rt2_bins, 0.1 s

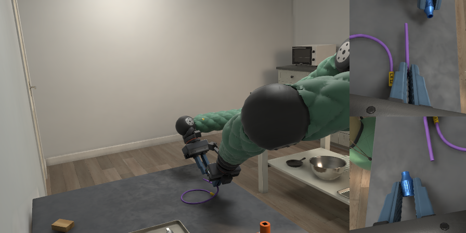R 628 -384 39, -29 54 -79, 88 47 0, 18. L 614 -245 43, 14 -64 -76, -98 -22 0, 5. Base. Camera 830 899 572, -7 -97 -23, -99 9 -8

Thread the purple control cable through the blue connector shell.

0 127 129 127 128 128 128 255 128 128 127 127 129 131 255 128 128 128
